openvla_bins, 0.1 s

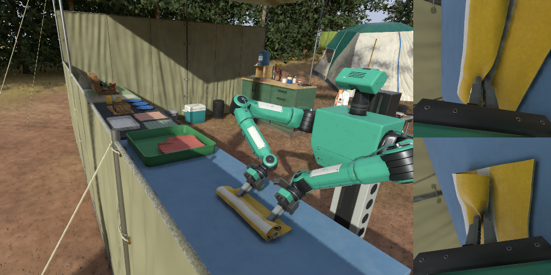R 154 263 1150, -70 69 -19, 49 66 57, 7. L 254 324 992, -70 68 -20, 49 67 56, 5. Base. Camera 670, 3 -94 -34

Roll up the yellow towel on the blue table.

129 128 128 129 128 127 17 129 128 130 129 129 127 10 128 128 128
